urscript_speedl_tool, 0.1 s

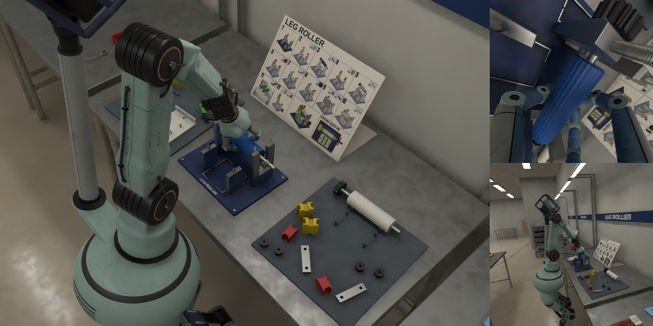R 1 1107 1064, 29 92 25, 70 -39 60, 35, tips 0 -36 147, 13 15 142, -14 15 142. Base. Camera 2076, 0 75 66, 100 0 0

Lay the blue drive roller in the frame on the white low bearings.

speedl(in_tool([0.000, -0.009, 0.045, 0.00, 0.00, 0.00]), a=5)
rq_move(219)
set_thumb([0.000, 0.000, 0.000])
set_index([0.000, 0.000, 0.000])
set_middle([0.000, 0.000, 0.000])
set_base([0.000, 0.000, 0.00])
